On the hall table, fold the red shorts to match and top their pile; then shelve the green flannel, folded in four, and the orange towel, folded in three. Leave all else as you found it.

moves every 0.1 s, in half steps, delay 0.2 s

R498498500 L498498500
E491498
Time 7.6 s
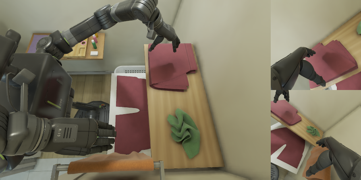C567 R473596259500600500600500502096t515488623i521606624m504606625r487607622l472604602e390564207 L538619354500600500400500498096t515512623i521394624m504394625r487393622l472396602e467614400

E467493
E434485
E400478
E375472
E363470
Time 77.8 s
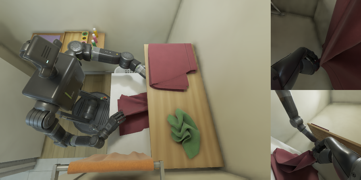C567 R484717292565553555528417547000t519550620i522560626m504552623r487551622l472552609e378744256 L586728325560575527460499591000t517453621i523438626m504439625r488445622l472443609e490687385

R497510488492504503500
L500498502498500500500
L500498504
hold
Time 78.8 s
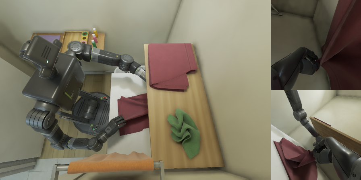C567 R484722288565559548533421552000t519551620i521560626m504552623r487551622l472552609e376743253 L586730322560575527459500591000t517453621i523438626m504439625r488445622l472443609e490688382

R497516488492506503500 L499508494
R499520484490506505500 L501510492500500500500
R500524480488508505500 L501512490
R500528478486508505500 L501512490500498500500
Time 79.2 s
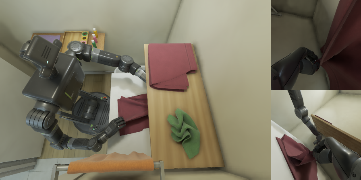C567 R484725286566562544536424554000t519551620i521560626m504552623r487551622l472552609e375743254 L586732321560575527459500591000t517453621i523438626m504439625r488445622l472443609e490688381

R500528478486508505500 L501512490
R500528478486510505500 L501514490498498500500
R500526478486510505500 L499514490
R498524480486508505500 L499512492
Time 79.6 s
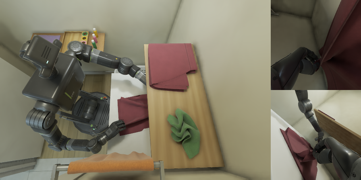C567 R484732281565568533542431559000t519551620i521561626m504552623r487551622l472552609e373742251 L587735318559576528458500591000t517453621i523438626m504439625r488445622l472443609e489688375

R499520484488506505500 L501508494500500500500
R499514488492506503500 L502506496
R497510492494504503500 L502504498
R498504496 L500500502500498500500
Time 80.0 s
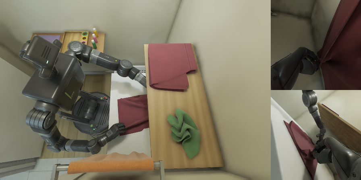C567 R485737277565572525547437562000t519551620i521561626m504553624r487551622l472552609e371741250 L587738316559576527458500591000t517453621i523438626m504439625r488445622l472443609e488689371

L500498504
hold
R496498502
hold
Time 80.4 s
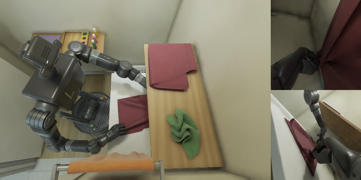C567 R485738276564573523548438563000t519551620i521561626m504553624r487551622l472552609e371741250 L587739315558576528457500590000t517453621i523438626m504439625r488445622l472443609e487688369

L498498502
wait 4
Lt502480489i497518493m500508496r500497500l500498500
Lt499500499i498505498m500499499r500491500l500491501
Lt498520503i499494500m500491500r500490499l500489501
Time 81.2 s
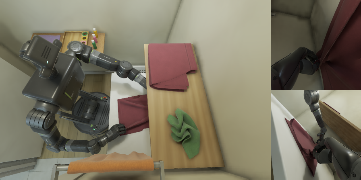C567 R485738276564573523548438563000t519551620i521561626m504553624r487551622l472552609e371741250 L586739315558576528457500590000t517453621i523438626m504439625r488445622l472443609e487689369

Lt498525504i500491500m500489501r500487500l500486500
Lt497526503i500489500m500490500r500490500l501492499
Lt499514501i500494500m500496500l500494499
Lt500503500i500499500
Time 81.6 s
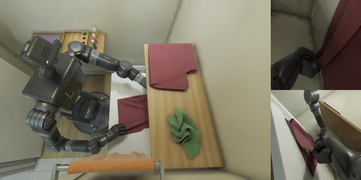C567 R485738276564573523548438563000t519551620i521561626m504552624r487551622l472552609e371741250 L587739316558576528457499590027t515472624i521431625m504430625r488432622l472429610e487688369

hold
hold
hold
Lt500499500
hold
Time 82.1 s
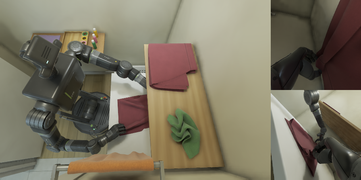C567 R484738276564573523548438562000t519551620i521561626m504552624r487551622l472552609e371741250 L587739315558576528457500590036t515479624i521428625m504428625r488428622l472425609e487688369

Le495510494
L498496498
L495500490
L496498482
L494498476
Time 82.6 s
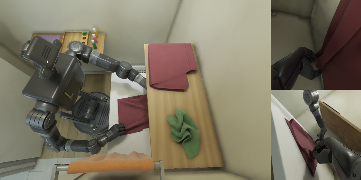C567 R484738276564573523548438562000t519551620i521561626m504552624r487551622l472552609e371741250 L587739315558576528457500590035t515478624i521428625m504428625r488428622l472425609e487690369

L493496472500500498500
L494498474
L494496474500500498500
L491496471
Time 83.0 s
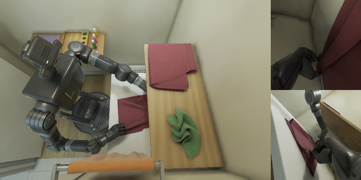C567 R484738276564573523548438562000t519551620i521561626m504552624r487551622l472552609e371741250 L586739310559576528457500590035t515478624i521428625m504428625r488428622l472425609e485688363

L489496471500500498500e478472436
L487494473e482480453
L488490477502500496500e492494483
L491490485e498502500
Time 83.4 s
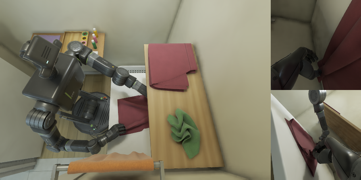C567 R484738276564573523548438562000t519551620i521561626m504552624r487551622l472552609e371741250 L584739304559576528457500590035t515478624i521428625m504428625r488428622l472425609e482684352

L491490491500498498500e503504508
L489486495e515506529
L484484495500496500500e523510548
L480484500500496502500
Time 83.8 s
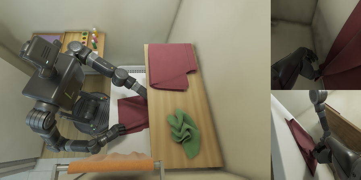C567 R484738276564573523548438562000t519551620i521561626m504552624r487551622l472552609e371741250 L583736300560574529456501590035t515478624i521428625m504428625r488428622l472425609e482684352

L478482500500494502500
L478474500
L474472498500496500500
L474470500500496500500
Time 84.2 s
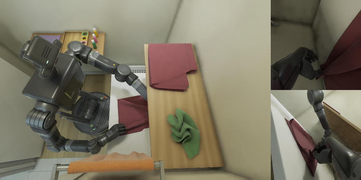C567 R485738276564573523548438562000t519551620i521561626m504552624r487551622l472552609e371741250 L579734300559575531453500588035t515478624i521428625m504428625r488428622l472425609e485685359

L476472500500496500500
L484480501
hold
hold
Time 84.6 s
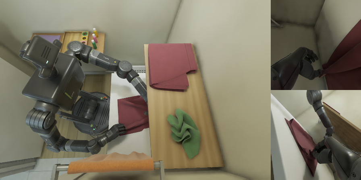C567 R484738276564573523548438562000t519551620i521561626m504552624r487551622l472552609e371741250 L575729299558574532451500587035t515478624i521428625m504428625r488428622l472425609e488684366

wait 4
L500498504
hold
hold
hold
